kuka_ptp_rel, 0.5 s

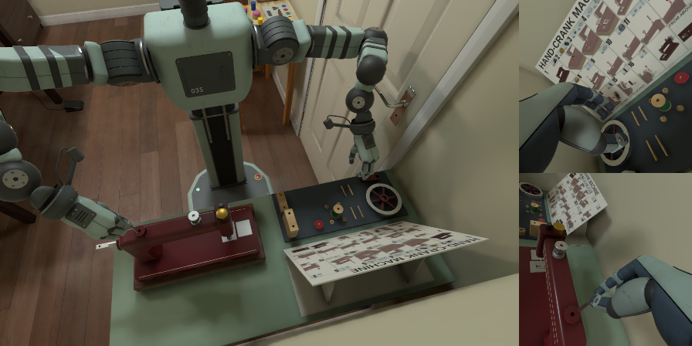R joints 138 62 50 105 46 -32 -71, 475 -238 308, -17 20 -96, 76 65 0, 0, tips 13 32 104, 14 46 106, 5 37 57, -9 35 51. L joints 166 99 26 133 78 26 -47, 398 377 190, 1 0 -100, -99 -16 -1, 34, tips 13 -16 105, 20 -63 106, 5 -62 105, -9 -34 55. Torso joints 782. Base. Camera 750 -7 849, -52 13 -85, 24 97 0

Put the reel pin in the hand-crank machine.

R: PTP_REL {A1 0.09, A2 0.93, A3 -0.13, A4 0.96, A5 -0.27, A6 0.61, A7 -0.09}
L: GRIP(33.9)
